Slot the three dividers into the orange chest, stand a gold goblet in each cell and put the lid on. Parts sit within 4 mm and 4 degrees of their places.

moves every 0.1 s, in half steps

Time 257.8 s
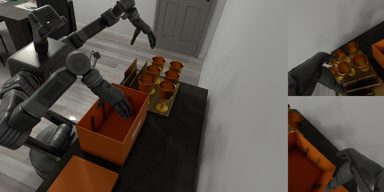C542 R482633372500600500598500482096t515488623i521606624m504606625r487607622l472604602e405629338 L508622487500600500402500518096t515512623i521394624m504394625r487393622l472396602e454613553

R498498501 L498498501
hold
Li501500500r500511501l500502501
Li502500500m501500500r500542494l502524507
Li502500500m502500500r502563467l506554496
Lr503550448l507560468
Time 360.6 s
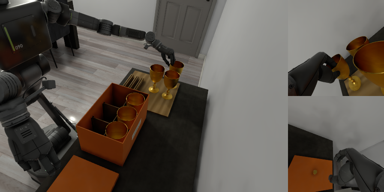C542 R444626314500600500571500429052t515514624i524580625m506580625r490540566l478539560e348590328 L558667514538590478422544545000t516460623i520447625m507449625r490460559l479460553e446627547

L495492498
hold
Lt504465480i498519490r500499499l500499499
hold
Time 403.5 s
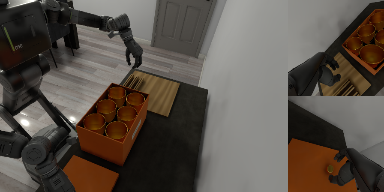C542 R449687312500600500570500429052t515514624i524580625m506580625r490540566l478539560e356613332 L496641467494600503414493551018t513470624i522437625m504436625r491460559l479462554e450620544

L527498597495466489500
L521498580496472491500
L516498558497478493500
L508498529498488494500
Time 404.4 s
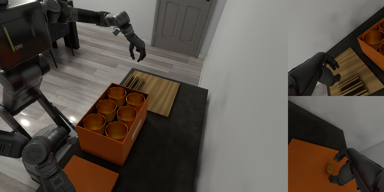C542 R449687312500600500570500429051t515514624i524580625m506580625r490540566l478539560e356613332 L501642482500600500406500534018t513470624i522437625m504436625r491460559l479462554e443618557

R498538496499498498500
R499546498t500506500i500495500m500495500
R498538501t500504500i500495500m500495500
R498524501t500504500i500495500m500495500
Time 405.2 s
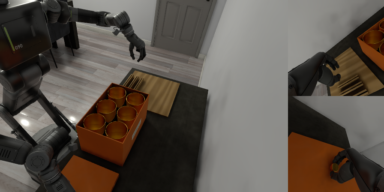C542 R449697312500600500571500429027t516525624i524566625m506567625r490540566l478539560e358618334 L501642482500600500406500535018t513470624i522437625m504436625r491460559l479462554e443618557

Rt499504500i500495500m500495500
Rt499500500i500495500m500495500
R498498501t500504499i500498499m500498499
Rt501513497i499495498m500495498r500500498l500500498
Rt502522493i499492497m500493496r500500497l501500497
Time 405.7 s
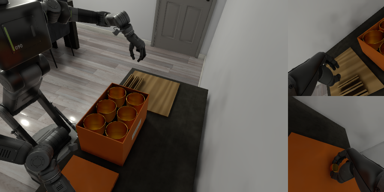C542 R449697312500600500571500429024t515525625i524563625m506564625r490540566l478539560e358618334 L501642482500600500406500535018t513470624i522437625m504436625r491460559l479462554e443618557

Rt502522493i498491497m500491496r500500497
Rt502522493i498490497m500490496r500500497l501501497
Rr500500497
R498486501r500500497l500500498
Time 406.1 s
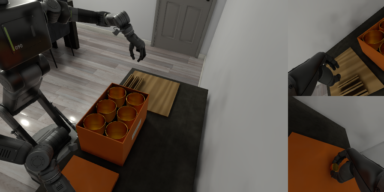C542 R449697312500600500571500430021t515528624i524563625m506564625r490540562l479540555e358618334 L501642482500600500406500535018t513470624i522437625m504436625r491460559l479462554e443618557

R498468501m499489496r500500497l500500498
R500444500
R498426501r500501497l500501498
R498408501
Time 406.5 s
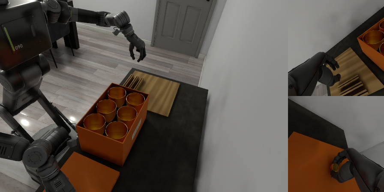C542 R449688312501600500571499429021t516528624i523564625m506564625r491540559l479540553e356614332 L501642482500600500406500535018t513470624i522437625m504436625r491460559l479462554e443618557

R498398501
R500392500i499489497r499501499l500501499
R498392501
R501392506
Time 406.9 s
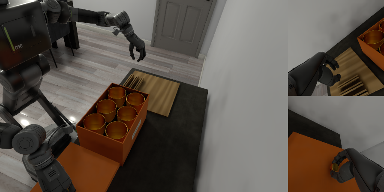C542 R449669312501600500571499429021t516528624i524563625m506564625r490541557l478541552e353606329 L501642482500600500406500535018t513470624i522437625m504436625r491460559l479462554e443618557

R503392512r500501499l500501499
R507398525
R514404542
R521420563
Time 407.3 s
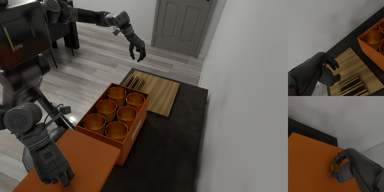C542 R450651315501600500571499429021t516528624i524563625m506564625r490542556l478542551e353599329 L501642482500600500406500535018t513470624i522437625m504436625r491460559l479462554e443618557

R527438578
R532460589
R535474596
R534488599e555490522
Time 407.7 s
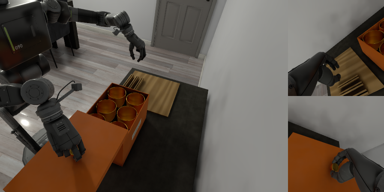C542 R457640333500600500571499429021t516528624i524563625m506564625r490542556l478542551e361596331 L501642482500600500406500535018t513470624i522437625m504436625r491460559l479462554e443618557

R534494599e559488525
R534496599 Le501496502
R532498599501500502500
R534490599
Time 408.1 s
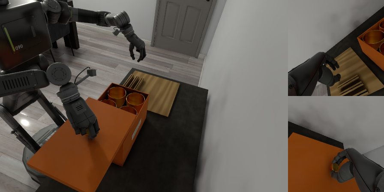C542 R464639352500600500571500429021t516528624i524563625m506564625r490542556l478542551e373593337 L501641482500600500406500535018t513470624i522437625m504436625r491460559l479462554e443617558

R533500597
R534498599
R533496597e563506551
R534496599
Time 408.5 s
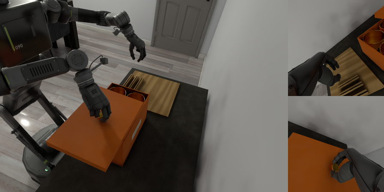C542 R471640372500600500571500430021t516528624i524563625m506564625r490542556l478542551e386593346 L501642482500600500406500535018t513470624i522437625m504436625r491460559l479462554e443617558

R533498597
R533500597
R532506595
R527512584
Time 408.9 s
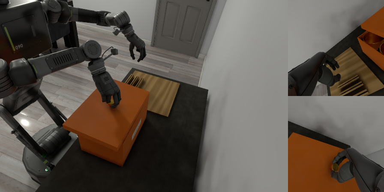C542 R478641391500600500571500429021t516528624i524563625m506564625r490542556l478542551e398594359 L501642482500600500406500535018t513470624i522437625m504436625r491460559l479462554e443617558

R520514566
R511508541
R503502516
hold
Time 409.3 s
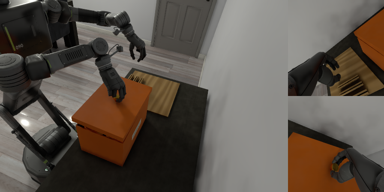C542 R482643401500600500571500429021t516528624i524563625m506564625r490542556l478542551e403595367 L501642482500600500406500535018t513470624i522437625m504436625r491460559l479462554e443617558

hold
hold
R497510499500498496500
R497524499498496496500
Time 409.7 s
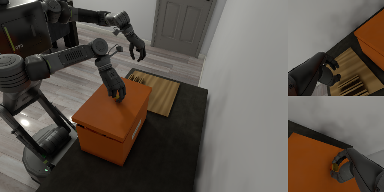C542 R482644401501600500571499430021t516528624i524563625m506564625r490542556l478542551e403595366 L501642482500600500406500535018t513470624i522437625m504436625r491460559l479462554e443617558

R495532498498496496500
R495526498499498498500
R497524497
R497522499
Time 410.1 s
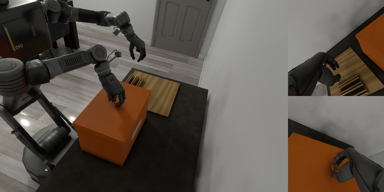C542 R482650401502600499572498431021t516528624i524563625m506564625r490542556l478542551e402599365 L501642482500600500406500535018t513470624i522437625m504436625r491460559l479462554e443617558

R498522501
R497518499
R496510500
R496502500
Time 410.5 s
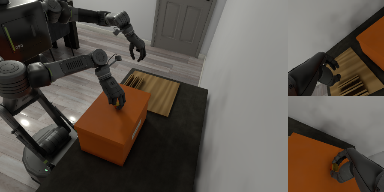C542 R482655401502600499572498431021t516528624i524563625m506564625r490542556l478542551e402601366 L501642482500600500406500535018t513470624i522437625m504436625r491460559l479462554e443617558

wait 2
Rt501511498i499494499m500494498
R497496499t501500500i500499500m500499500
Rt500499500i500501500m500501500
Rt500499500i500502500m500502500
Rt500499500i500502500m500502500
R497492499t500498500i500503500m500503500
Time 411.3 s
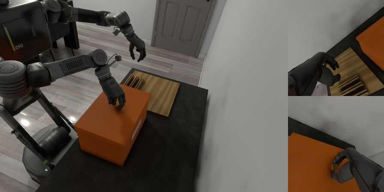C542 R482655401502600499572498431026t516525625i524565626m506566626r490542556l478542551e402601366 L501642482500600500406500535018t513470624i522437625m504436625r491460559l479462554e443617558

R497470499t500493500i500509500m500508500r500500503l501498502
R495442498t499488500i500514500m500513500r500499504l500499502
R487418495t499486500i499516500m500515500r500498507l500499504
R473408492t500491500l500499503e491460484
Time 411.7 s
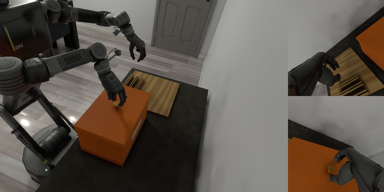C542 R481645401502600499572498431051t515514625i524579626m506579626r490541560l478541553e402596365 L501642482500600500406500535018t513470624i522437625m504436625r491460559l479462554e443617558

R446410486r500500504l501497504
R422422481m501501500r500500502l501498503
R405430476r500500502l501500504
R402440475r500500502l500500502
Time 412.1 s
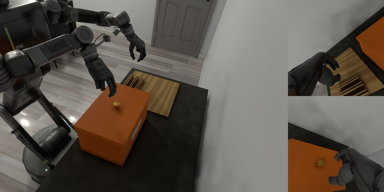C542 R468630398503600499572498431060t515509625i523584626m506584626r490540565l479539558e395588356 L501642482500600500406500535018t513470624i522437625m504436625r491460559l479462554e443618558

R417452479
R439466485l500500501
R466482493e483484486
Re494488496
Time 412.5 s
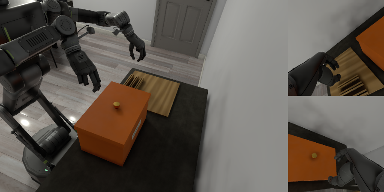C542 R456622394503600499572498431060t515509625i523584626m507584626r490540566l479539560e388584349 L501642482500600500406500535018t513470624i522437625m504436625r491460559l479462554e443617558

R496498500
hold
hold
hold
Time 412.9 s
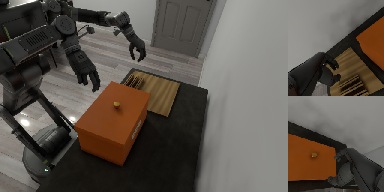C542 R455622394502600499572498431060t515509625i523584626m507584626r490540566l479539560e388584349 L501642482500600500406500535018t513470624i522437625m504436625r491460559l479462554e443617558

hold
R497498497
hold
hold
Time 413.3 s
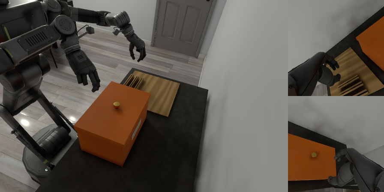C542 R455622394502600499572498431060t515509625i523584626m507584626r490540566l479539560e388584349 L501642482500600500406500535018t513470624i522437625m504436625r491460559l479462554e443617558

hold
hold
hold
hold
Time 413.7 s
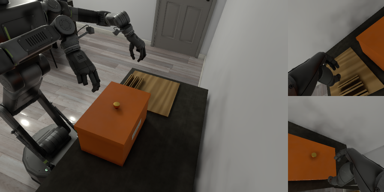C542 R455622394502600499572498431060t515509625i523584626m507584626r490540566l479539560e388584349 L501642482500600500406500535018t513470624i522437625m504436625r491460559l479462554e443617558

done
